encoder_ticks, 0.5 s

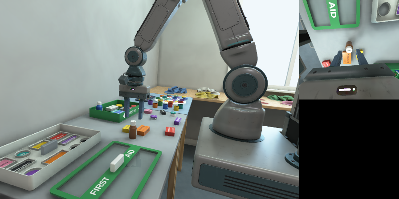R joints 5 19 8 131 -5 30 -85, 425 17 897, 0 0 -100, 100 5 0, 46. Torso joints 506. Base. Camera 155 599 1097, 33 -92 -20, -94 -35 6
2104,2262,2144,3541,1987,2394,1079,46,506,0,0,2048

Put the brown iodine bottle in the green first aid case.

2093,2319,2133,3550,1966,2329,1094,46,506,0,0,2048
